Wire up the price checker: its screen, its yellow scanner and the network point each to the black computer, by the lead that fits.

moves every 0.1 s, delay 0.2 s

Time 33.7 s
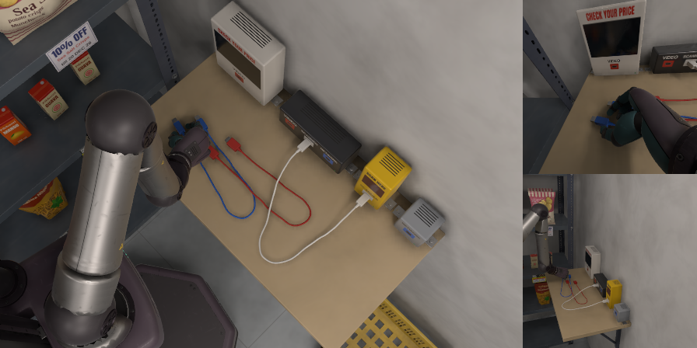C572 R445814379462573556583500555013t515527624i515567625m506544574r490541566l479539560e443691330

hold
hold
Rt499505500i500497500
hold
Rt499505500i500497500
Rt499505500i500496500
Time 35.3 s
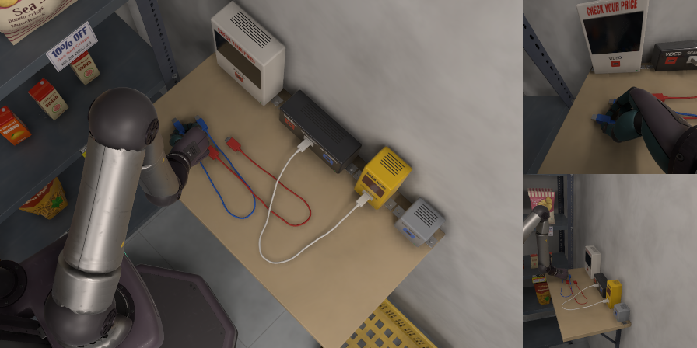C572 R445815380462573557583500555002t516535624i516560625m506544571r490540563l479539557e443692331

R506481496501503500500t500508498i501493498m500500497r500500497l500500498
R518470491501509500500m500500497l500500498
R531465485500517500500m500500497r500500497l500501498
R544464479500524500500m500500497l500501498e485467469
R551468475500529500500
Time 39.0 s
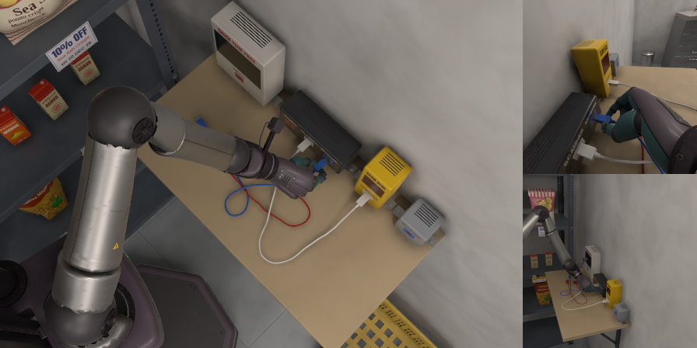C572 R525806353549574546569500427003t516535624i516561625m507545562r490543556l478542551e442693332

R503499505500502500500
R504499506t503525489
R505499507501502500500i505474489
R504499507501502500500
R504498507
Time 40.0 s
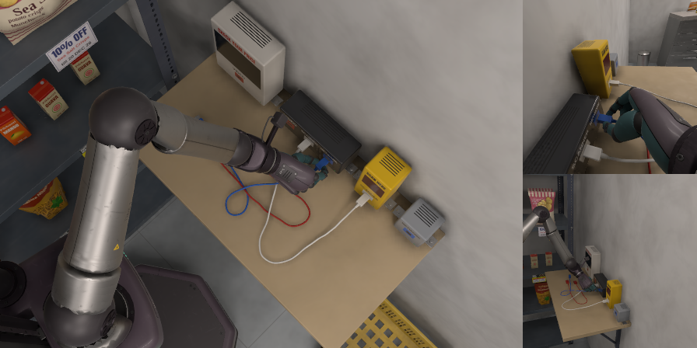C572 R526806355551574544565500424001t514537623i515562625m507545562r490543556l478542551e443693332

R504500505504499495500t507525489i506471486
R503501505508499491500t507526488i506470485
R503501505511499489500t505528487i506470486e489516516
R502501507513499488500
R502501508513498487500
R503501508513498488500
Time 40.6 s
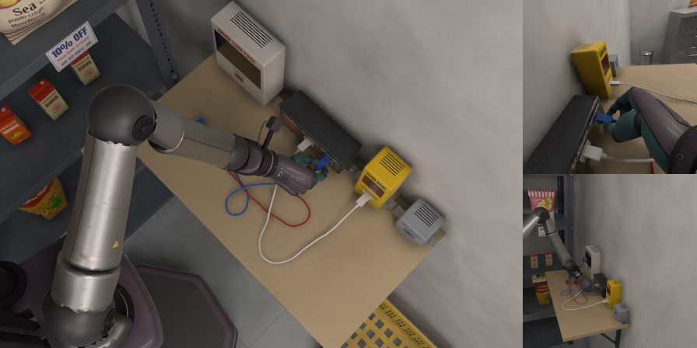C572 R526806355556567548565500424001t514537623i515562625m507545562r490543556l478542551e441696335

R505500507510498491500
R507499506
R507497506
R505497507
R504498507
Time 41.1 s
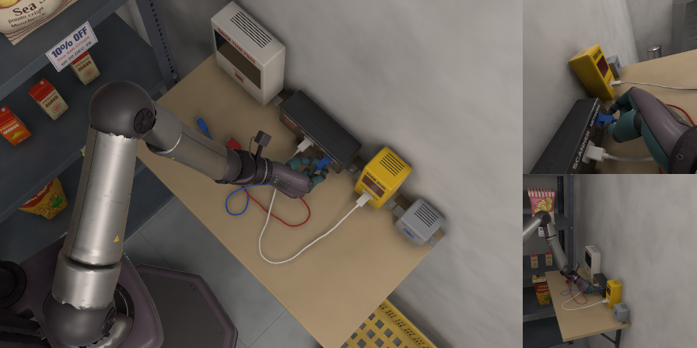C572 R527807355563552557566502425000t511538623i515562625m507545562r490543556l478542551e440702339

R504500508
R504501507
R504501507
R504499507
R504497507
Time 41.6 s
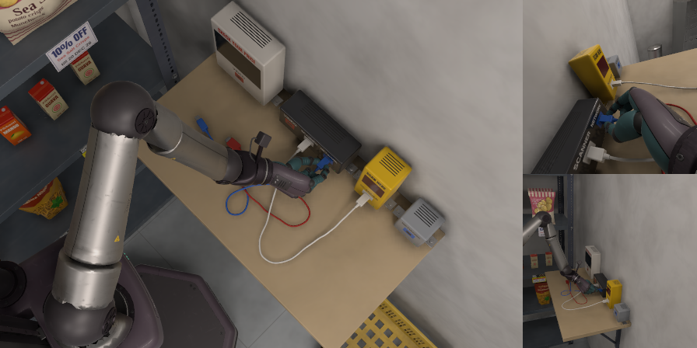C572 R527807355564551558566502425000t511538623i515562625m507545562r490543556l478542551e440702339

R504496507
hold
R504499507
R504501507
hold
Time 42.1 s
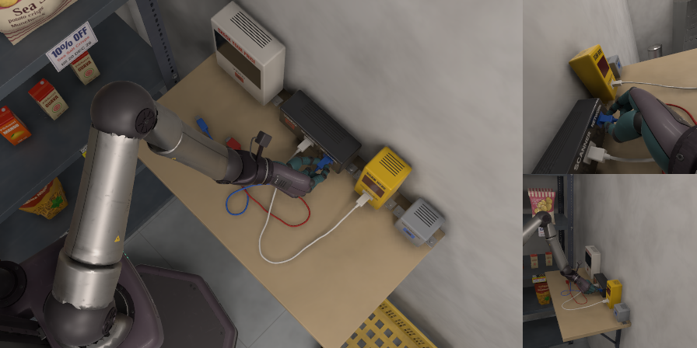C572 R527806356564551558566502425000t511538623i515562625m507545562r490543556l478542551e440702339

hold
R503499507
R503498507
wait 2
R502498505
R502498504t506517493i504478491m500500502r499499502l500499501
R501498503t504498500i501495498m500499507r500499504l501498505
R501498502t504485502i500508500m500497508r500496507l500499505
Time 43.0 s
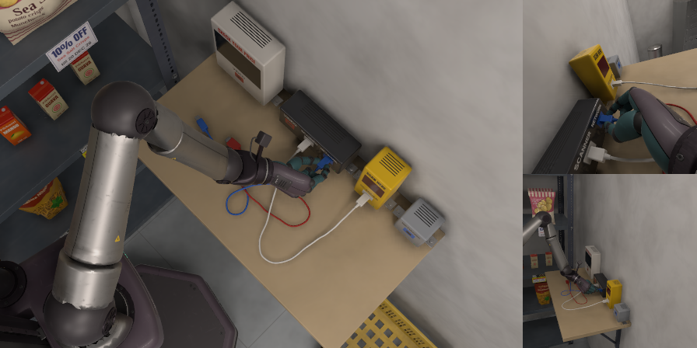C572 R527807356564551558566502425000t511538623i515563625m507545562r490543556l478542551e440702339

Rt504482502i500509500m499499508r500498508l501498507
R499497500t502484501i500510500l500499506
R496488497t500494500i500505500m500501503l501499504
R493477494501497501500i500501500m500500502r500500502l500500503
R483474493502488505500r500500501
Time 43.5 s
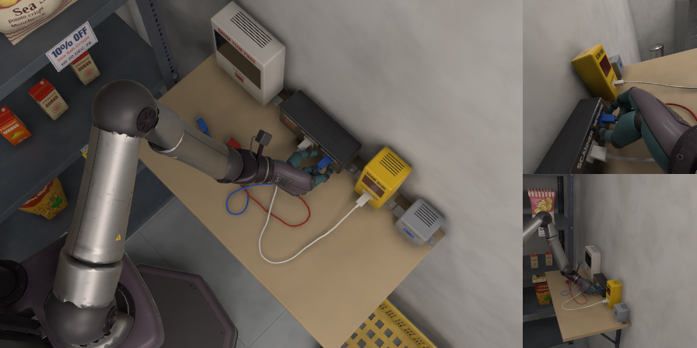C572 R527805357563551558567502426023t516520624i515574625m506543573r490540565l478539560e440701339

R473478492503477510500m500500501l501500500e516454456
R464485493503468514500i500499500l500500499e537452438
R460490495502463515500e545457430
R456492499500458514500l500500499e540466433
R452494502496454510500
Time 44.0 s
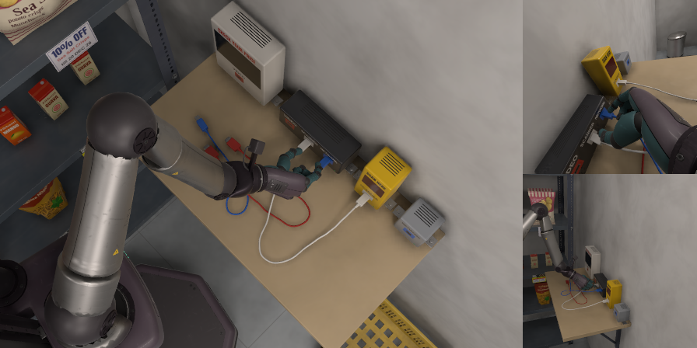C572 R516798355535555575585514450022t515521624i515573625m506543574r490540567l478539560e448684321

R450496503494451506500
R450498504492450502500
R450501505492450497500
R450505505493450493500
R451511505496452489500
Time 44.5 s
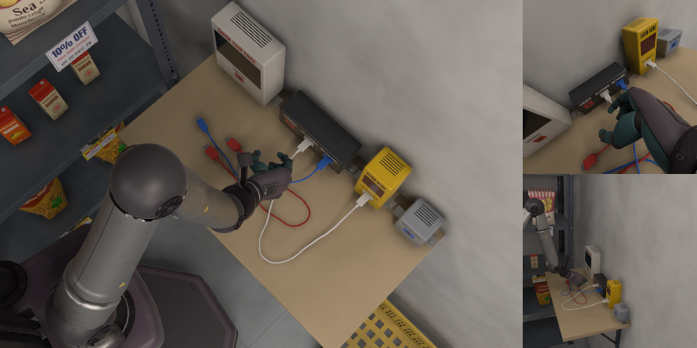C572 R493797357478563574597520512022t515521624i515572625m506543574r490540566l479539560e458676300

R453518504499455485500
R459520504502462485500e518520516
R468518503504470487500e514519517
R478512501504480491500e510514513
hold
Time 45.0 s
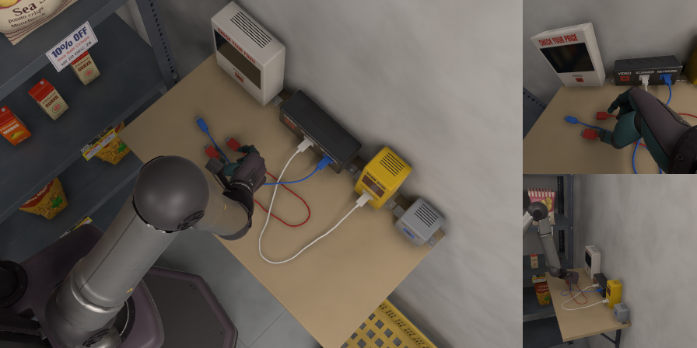C572 R474803359452572550576504565022t515521624i515572625m506543574r490540566l479539560e465682301

R495502499
hold
hold
hold
R492507505500503500500t500504500i500496500
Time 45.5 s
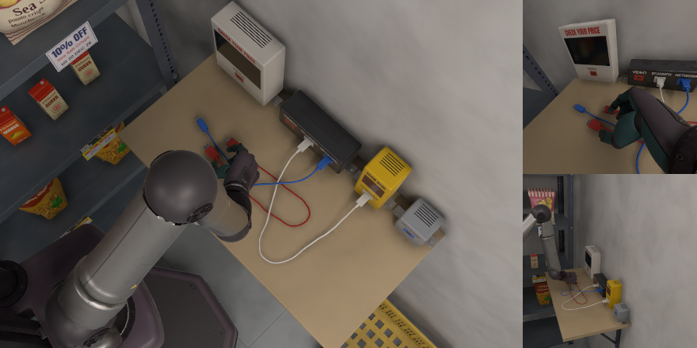C572 R471805359451573548569500572022t515521624i515572625m506543574r490540566l479539560e467684303

R486515510500506500500
R482521513500506500500
R484521511500505500500t500507499i500493499m500500499r500500499l500500499
R488515505t499501500i499499500m500501500l501500500
R492509499t500509498i501491498m500500499r500500498l500500499
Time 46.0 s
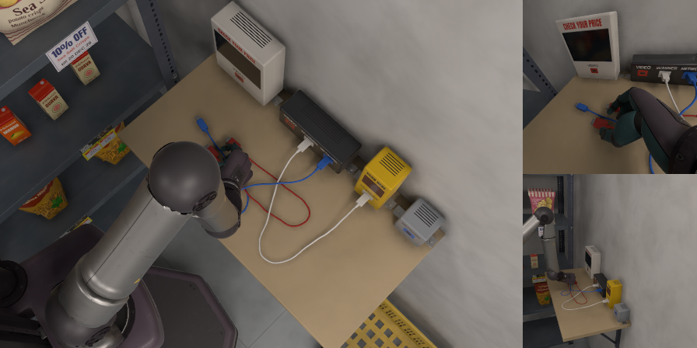C572 R467810362453573550573500568016t516525624i516569625m506543574r490540566l479539560e467687307

R494504495t500498501i500502501m500500501r500500501l501500500
R495502494r500500501
R496504496i499505501l500500501
R497505497
hold
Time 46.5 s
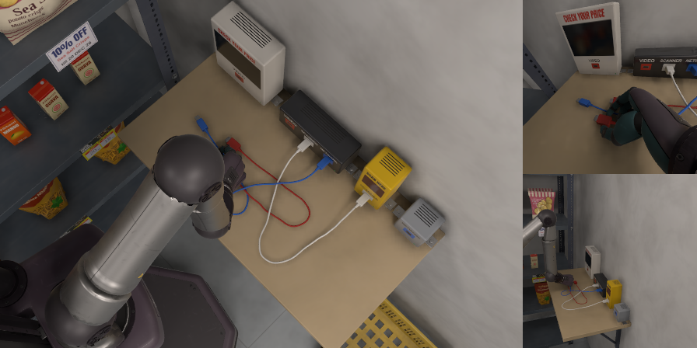C572 R464814362454573551574500567014t515527625i515567626m506543574r490540566l479539560e468691312

hold
R500501499t499499500
hold
hold
Rt498499500
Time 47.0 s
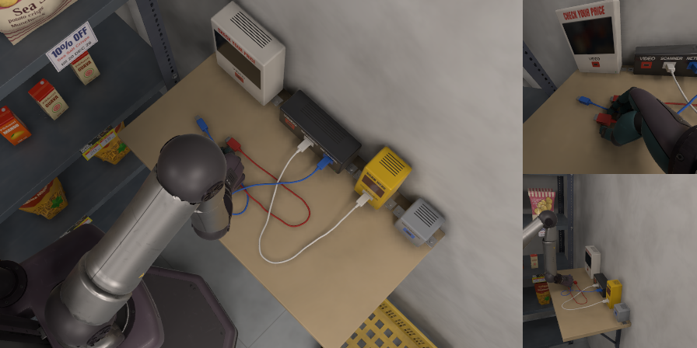C572 R464815362454573551574500567014t516526625i515568625m506543575r490540566l478539560e469692312

Rt499505500i500495500
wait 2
Rt498505500i500495500
Rt498505500i500494500
Rt499502499i500498499
Rt499507497i501493497m500500499r500500499l500500499
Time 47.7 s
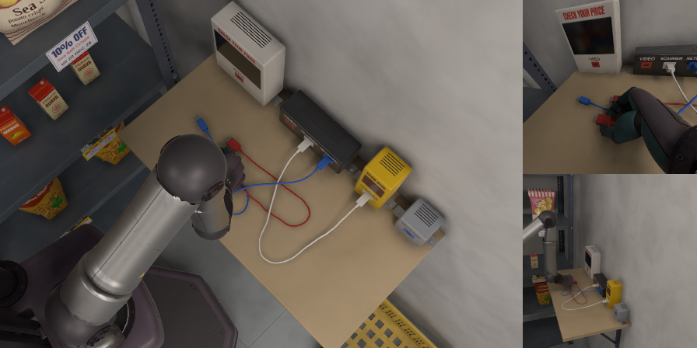C572 R464815362454573551574500567009t517530625i516564626m506543575r490540566l478539560e469692312

Rt500513495i502487495m500500497r500500497l501500497
Rt500517495i502484495
Rt500516495m500500497r500500497l501501497
Rm500500497r500500497l501501497
Rm500500497r500500497
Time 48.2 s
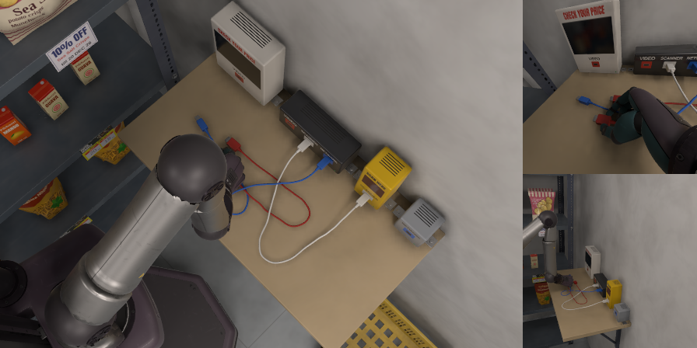C572 R464815362454573551574500567006t517531624i516562625m506544572r490540564l479539558e469692312

R500495499500501500500m500500497r500500497l500500498
R501485499500503500500m500500497r500500497l500500498
R506473500500509500500t500513496i502488496m500500497l500500498
R513463501500518500500t500508498i501492498m500500497r500501497l500501498
R519461503500526500500t500506498i501494498m500500497r500501498
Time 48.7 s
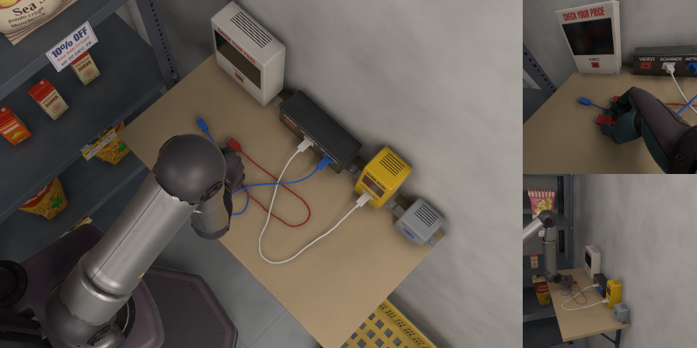C572 R464814362455573551575500566006t516532624i515562625m507544568r490540560l479540554e468691312

R523464504500532500500m500501498r500501499e455468494
R525474504500535500500t500507498i501493498r499502500e456477504
R526484505500536500500t500509498i501491498m500501499r499502499l500501499e459487513
R525493505500536500500t501511497i502490497
R526497506500537500500t501512497i502488497r500501499
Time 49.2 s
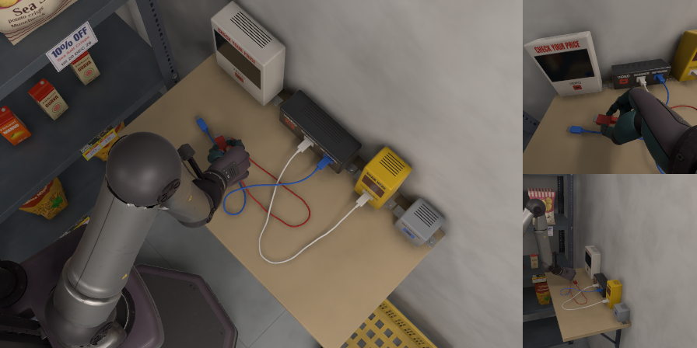C572 R473799364476573564593500536008t516531624i515563625m507545564r490541557l479541552e453678308

R526499506500537500500t501514496i502486496m500500499
R526500507500537500500t501515495i502485495
R526501507500537500500
R526502508500537500500
R525507508500536500500
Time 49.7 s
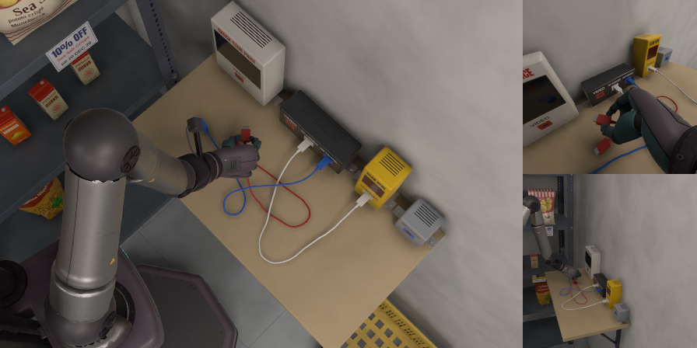C572 R485798367511573567599500484007t516532624i515563625m507545563r490543556l478542551e439677316

R524515508500534500500
R520521507499529500500
R516522504499523500500t501510497i501490497
R510516502500515500500t501506499i501494499
R505509500500508500500i501494498m500500501
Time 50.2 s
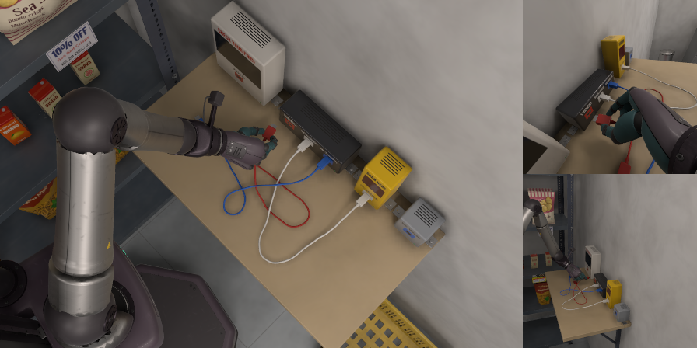C572 R498803371543573553577500436007t516532624i515562625m507545563r490543556l478542551e434688330

hold
Rr500500501l500500501
hold
hold
R503500502500502500500t501509498i501492498
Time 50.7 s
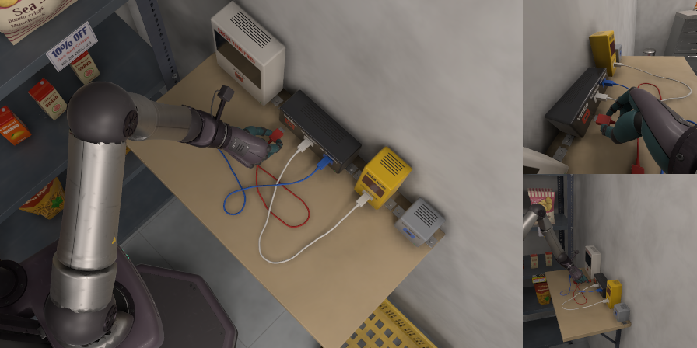C572 R500806371548573548570500429008t516531624i515563625m507545563r490543556l478542551e435691333

R506500505500503500500i501491498r500500499l501500499
R508500508500503500500t501510497
R507500507500502500500m500500499
R506500506
R505500505
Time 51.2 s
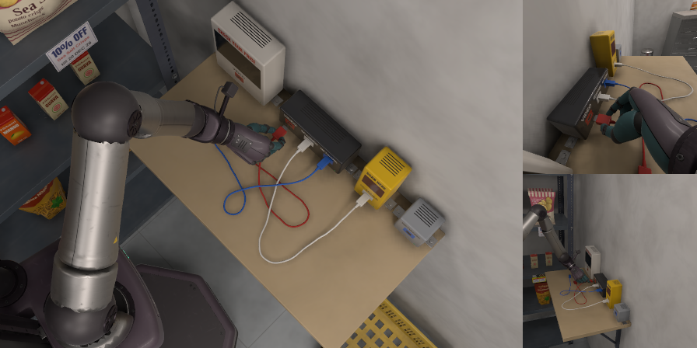C572 R502806374550573546568500427007t516532624i515563626m507545563r490543557l478542551e437693333

R505499504
R505499504
hold
Rt502510497i502487496r500501499
Rt502512496i502485495
